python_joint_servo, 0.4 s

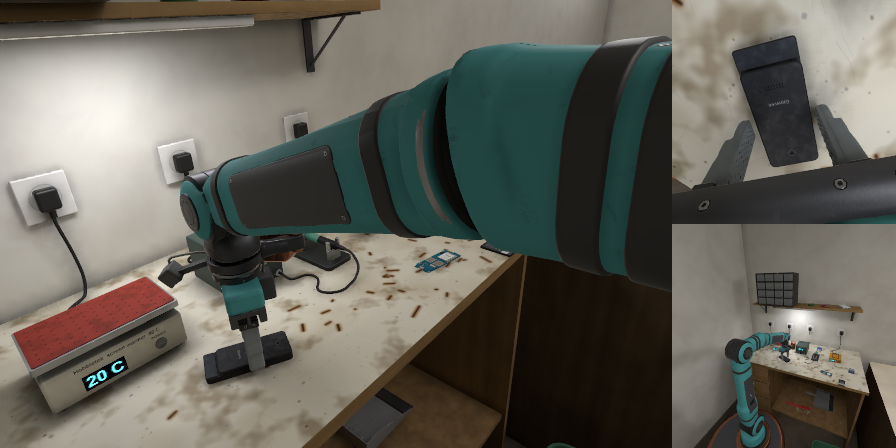R joints -40 -5 113 0 72 111, 468 341 25, 0 0 -100, 94 33 0, 61. Camera -16 194 424, 91 2 -41, -1 -100 -8
arm.servo_j([-0.696, -0.088, 1.972, 0.000, 1.254, 1.933])
arm.gripper.move(0.061)

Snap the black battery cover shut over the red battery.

arm.servo_j([-0.697, -0.092, 1.960, 0.000, 1.268, 1.934])
